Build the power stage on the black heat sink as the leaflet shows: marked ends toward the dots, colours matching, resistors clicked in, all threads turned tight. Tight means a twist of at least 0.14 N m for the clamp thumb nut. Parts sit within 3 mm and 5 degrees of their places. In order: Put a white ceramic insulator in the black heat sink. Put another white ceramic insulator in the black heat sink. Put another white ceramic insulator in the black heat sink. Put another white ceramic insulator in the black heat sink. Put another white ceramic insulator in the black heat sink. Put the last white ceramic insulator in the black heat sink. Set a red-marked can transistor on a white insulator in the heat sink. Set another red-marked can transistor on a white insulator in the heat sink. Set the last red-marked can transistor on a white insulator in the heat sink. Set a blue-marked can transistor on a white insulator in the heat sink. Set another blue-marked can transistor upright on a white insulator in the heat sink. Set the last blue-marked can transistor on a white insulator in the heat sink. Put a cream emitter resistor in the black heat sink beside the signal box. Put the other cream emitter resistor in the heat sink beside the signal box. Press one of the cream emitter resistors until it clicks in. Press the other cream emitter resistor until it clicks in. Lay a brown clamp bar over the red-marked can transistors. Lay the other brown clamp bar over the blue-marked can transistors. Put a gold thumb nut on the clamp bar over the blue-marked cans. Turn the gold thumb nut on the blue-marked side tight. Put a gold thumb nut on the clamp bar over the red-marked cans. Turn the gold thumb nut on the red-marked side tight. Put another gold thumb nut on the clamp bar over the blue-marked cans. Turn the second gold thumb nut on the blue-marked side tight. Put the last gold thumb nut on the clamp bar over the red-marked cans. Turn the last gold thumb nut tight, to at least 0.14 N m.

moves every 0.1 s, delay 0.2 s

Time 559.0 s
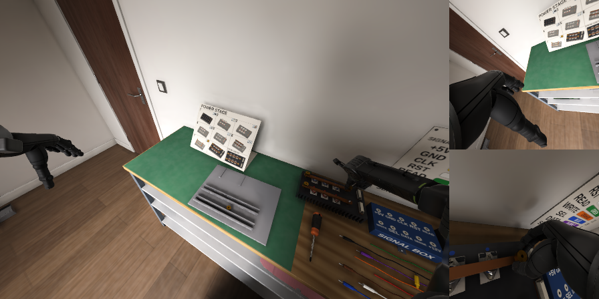C540 R645644354500600500587500548023t512522604i520555605m505558606r492536547l482535542e619566275 L406564311500600500513500401081t513510603i518411604m503410605r489410602l476412586e370543227

R500499498501445501500i500502500r500499504l500499503
R501498499502452500500t501499500r500499506l501499505
R503497500502457500500
R503497501502459500500r500499504l501499503
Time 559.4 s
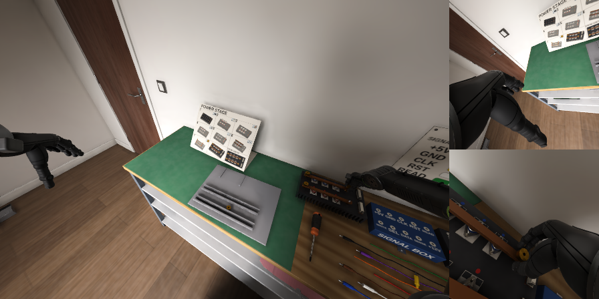C541 R644645353499600498538502592024t512521604i520557605m505558605r492534551l482533546e622564268 L406564311500600499513499401081t513510603i518411604m503410605r489410602l476412586e370543227

R502497501502455500500r500500502
R501497501502449500500l500500501
R498498500502453501500r500500501l500500501
R497499499503468501500
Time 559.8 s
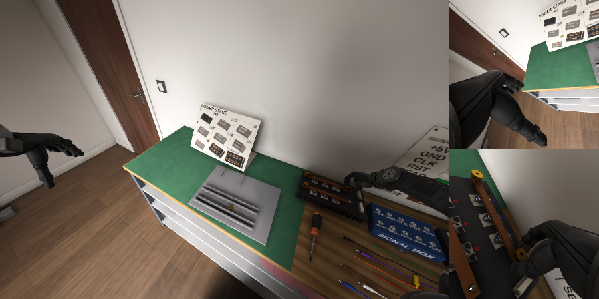C540 R645644354500600498488502599025t513521604i520557605m505558605r492534555l482532549e619569272 L406564311500600500513500401081t513510603i518411604m503410605r489410602l476412586e370543227

hold
hold
hold
hold
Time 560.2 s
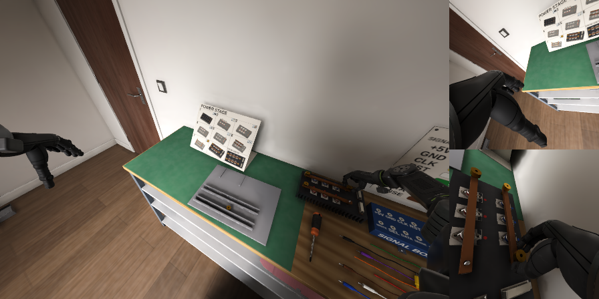C541 R645644353499600500462499592025t513521604i520557605m505558605r492534556l482532550e615574278 L406564311500600500513499401081t513510603i518411604m503410605r489410602l476412586e370543226

Rt500502500i500499500m500498500
Rt500504500i500496500m500495500
Rt500504500
Rt500504500i500496500m500495500
Rt500499500i500496500m500495500
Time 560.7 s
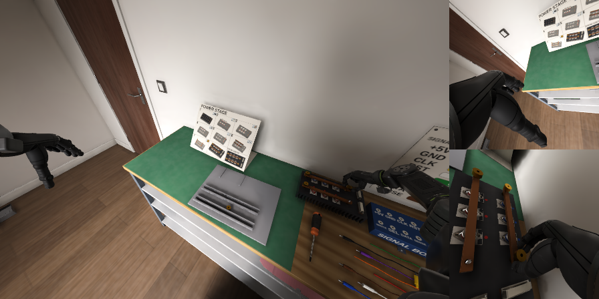C541 R645644354499600500462499592020t513523604i520555605m505555605r492534556l482532550e615574278 L406564311500600500513500401081t513510603i518411604m503410605r489410602l476412586e370543227

Ri500496500m500497500
Ri500496500m500501500
Rt500502500i499500500m500498499
Rt500508498i499498499m500496498r500500499l500500499
Rt500509498m500495498r500500497l501500498
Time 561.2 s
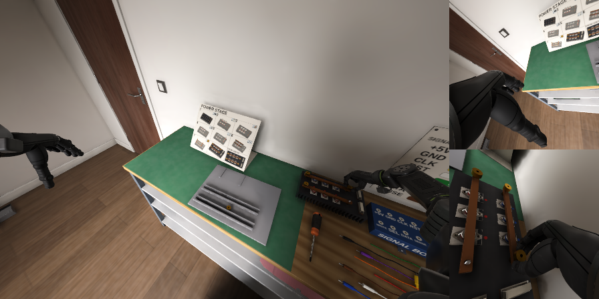C541 R645644354499600500462499592016t513524604i520552605m506552605r492534555l482532550e615574278 L406564311500600500513500401081t513510603i518411604m503410605r489410602l476412586e370543227

R500499499500502500500t500509498i500496499m499495498
R500499499499517500500m499494498l501500498
R500499499499536500500i499496499r500500498l500500498
R499499498500546500500r500500498
R499498498502546500500t501509497i498495498r500500498l500500498
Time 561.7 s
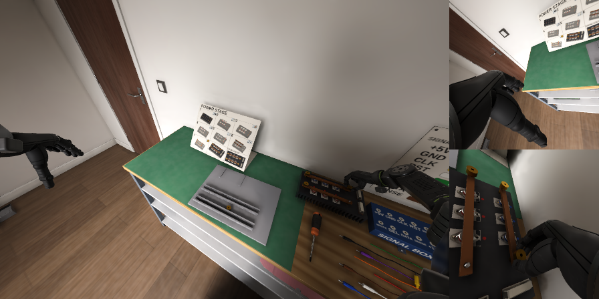C541 R645644354500600498478502597014t513525604i520551605m505550605r492534553l483532547e618571273 L406564311500600500513499401081t513510603i518411604m503410605r489410602l476412586e370543227

R498499499502543500500t501510497i499494498m500495498r500500498
R498499499502542500500t501511497i499493498m500494498r500500498l501501498
R498499500501544500500m500493497r500500498
R499498500501547500500r500501498
